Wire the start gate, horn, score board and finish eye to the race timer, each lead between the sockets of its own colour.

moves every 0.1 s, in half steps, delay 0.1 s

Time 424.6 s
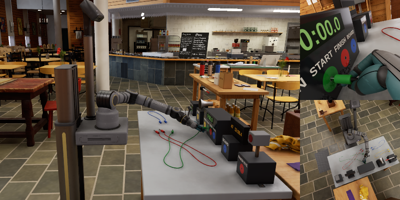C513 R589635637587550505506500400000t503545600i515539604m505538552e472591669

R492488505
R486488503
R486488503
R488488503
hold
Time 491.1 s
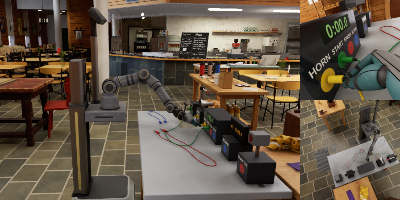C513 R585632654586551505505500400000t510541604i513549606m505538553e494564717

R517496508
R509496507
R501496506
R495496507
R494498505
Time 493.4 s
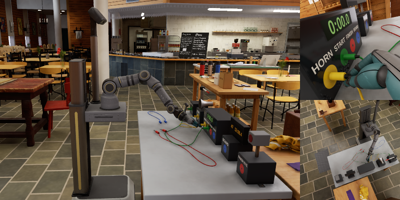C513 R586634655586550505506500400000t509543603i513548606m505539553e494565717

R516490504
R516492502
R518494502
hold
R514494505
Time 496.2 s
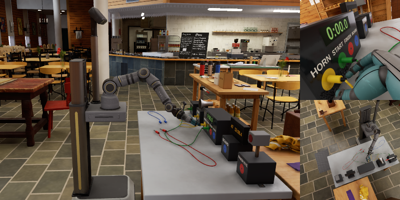C513 R582629655587550506507500400015t513520605i513559606m505537562e491557717

R435448496
R443456495
R464472497
hold
hold
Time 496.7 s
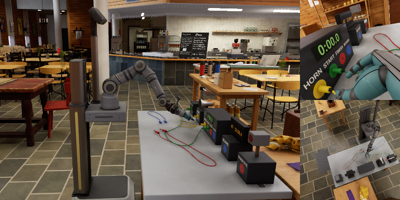C513 R571621654587550506507500400015t513520605i513559606m505537562e486546716

hold
hold
hold
Re495492484
Re491486467
Re486480453
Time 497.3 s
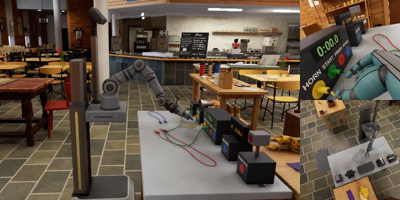C513 R571621654587550506507500400015t513520605i513559606m505537562e485545714

Re485478445
Re485480447
hold
hold
hold
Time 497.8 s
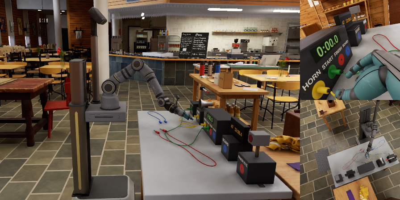C513 R571620654587550506507500400015t513520605i513559606m505537562e483542706

hold
hold
R488498517502510496500
R471498539501524492500
R447496573499546488500
R425494599499566486500
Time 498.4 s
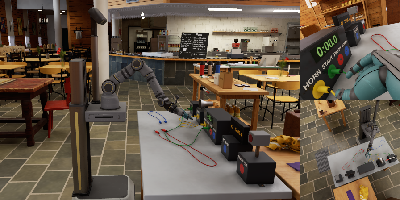C513 R569620657588548500500500400015t513520605i513559606m505537562e482541712

R407498619497580492500e477490603
R397504628500588502500
R394512630508590517500
R396516630517588527500
R401518626527584534500
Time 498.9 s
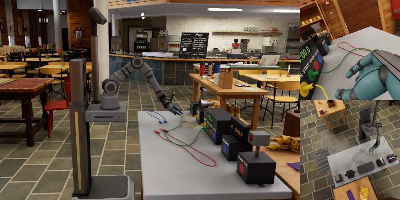C513 R551619678577545456450501413015t513520605i513559606m505537562e479539727

R409520621536580537500
R418520610544574540500
R427520599548568538500
R441516580545556532500
R457512558538542523500
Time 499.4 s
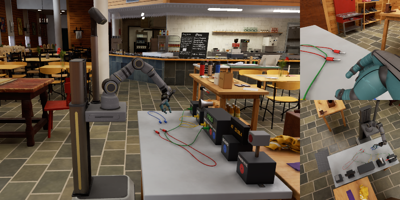C513 R533624700536572441414501449015t513520605i513559606m505537562e481542727

R475508534525526514500
R488504517
hold
R498500502
hold
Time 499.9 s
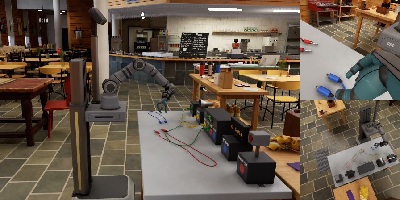C513 R528626706521582447407500462015t513520605i513559606m505537562e482542725

hold
R503510488500502500500
R508524477500504500500
R516542460500506500500
R521558450500508500500
R520564452
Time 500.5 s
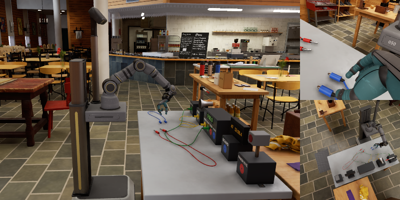C513 R529630702520582447406500465015t513520605i513559606m505537562e485546724

R515560462500506498500
R508546477
R503532490
R502518496
R500508498
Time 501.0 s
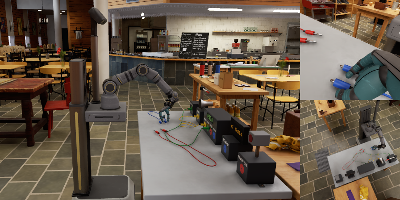C513 R532640697519582446405500468015t513520605i513559606m505537562e489552722

hold
R500502498
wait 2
Rt500506500i500494500
hold
Ri500494500
Rt499505500i500493500
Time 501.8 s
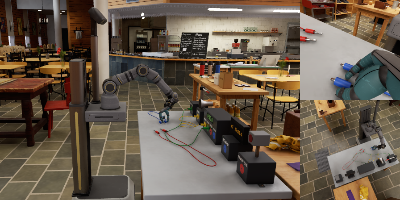C513 R532640697519582446405500468009t513524605i513555606m505537562e489553722

Rt499505500i500493500
Rt500505500i501492499
Rt500502500i501492499
Rt500508497i501489496m500500499
Rt501515494i503483493m500500497
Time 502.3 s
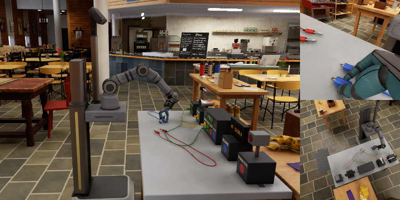C513 R532640697519582446405500468003t513528605i513550607m505537562e489553722

Rt502522491i504478490
Rm500500497
Rt502520492m500500497
Ri503480491
Rm500500497
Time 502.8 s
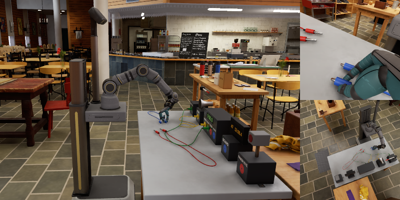C513 R532640696519582446405501468001t513528604i514549606m505537558e489553722

hold
hold
Rm500500498
hold
R500498498
R500494498m500501498
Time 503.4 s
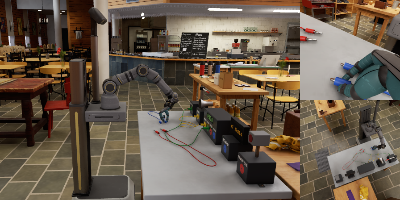C513 R532640697519582446405501468001t514529604i515549606m505537554e489553722

R500484498t502517493i501482492
R500470498t502511496i500488495
R507452487500492500500t502509497i499490496
R519436468500482500500t502510497
R538428436500464502500
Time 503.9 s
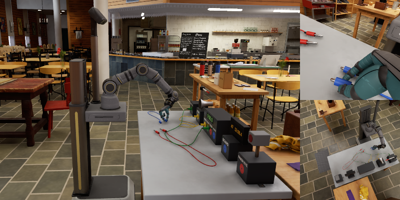C513 R532635696520582446406501466003t513528604i514549606m505538552e487548721

R559428402500444500500
R575436375500428500500e467450465
R583446358500418500500t502512496i502488496
R590460349498414500500t502515495i502486495
R594474343498412500500t502516494i503484494
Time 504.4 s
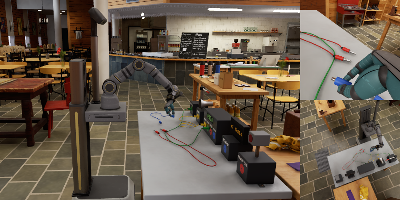C513 R546623675539582459427501432003t514528604i513549606m505538552e481540714

R596490342498410500500t502518494i503482493
R594506341500410500500t502520493i504480492
R590520349500412498500t502521492i504480491
R585530357500418498500t502520492
R573534379500430498500i504479491
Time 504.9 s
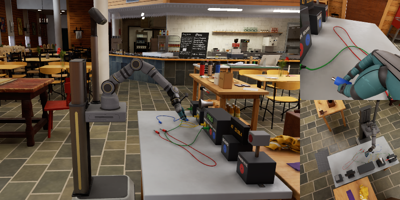C513 R565623646555582488477501403002t514529604i513549606m505538552e482543698

R556530406500446498500
R536522436500464498500
R521512464
R510506483500490498500
R506502495500496498500t501514495i503485494
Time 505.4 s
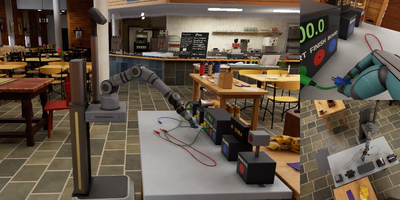C513 R574628632556582504507501400002t514529604i513549606m505538552e483551686

Rt500509497i501490497
R500500500
hold
Ri502489496
B500496500
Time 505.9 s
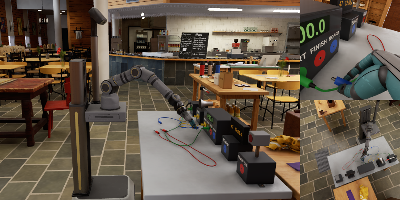C513 R574628631557582505508500400002t513529604i513550606m505538552e483551686

B501483499
B503467498
B504455497
B504452497
B503457497
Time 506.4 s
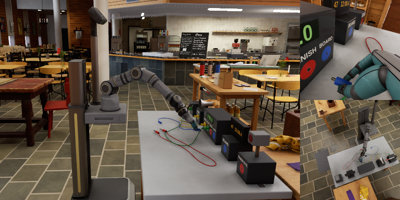C513 R576628615557582505507500400003t513528604i513549606m505538552e486551668

B502470498
B501487499
hold
hold
hold
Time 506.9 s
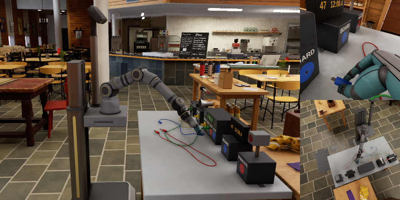C513 R577628605557582504507500400003t513528604i513549606m505538552e487551660

hold
hold
hold
R512504501500500502500
R526508501500500504500
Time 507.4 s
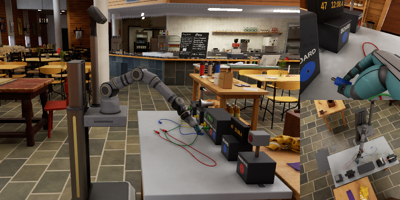C513 R577628605557582504507500400003t513528604i513549606m505538552e487551660

R547512503499500506500
R559512502499500506500
R555510502t501511496i502489496
R540508502
R524502501t501513496i502487495
